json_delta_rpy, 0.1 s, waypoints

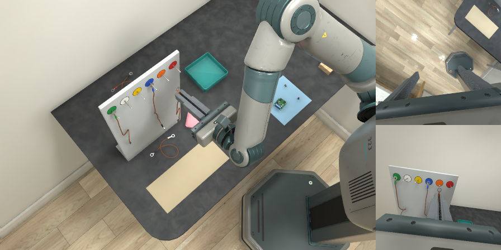R 628 -187 434, 69 -68 -24, -70 -72 0, 5. L 341 396 500, 0 0 -100, 0 -100 0, 128. Base. Camera 587 261 1294, 2 -39 -92, -100 -7 1

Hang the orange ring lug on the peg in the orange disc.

{"right": {"position": {"x": 3.0, "y": -2.6, "z": -0.4}, "rotation": {"roll": 0.1, "pitch": 0.3, "yaw": 0.2}, "grip": 0.00}, "left": {"position": {"x": 0.2, "y": -0.3, "z": 0.0}, "rotation": {"roll": 0.1, "pitch": -0.1, "yaw": 0.0}}}
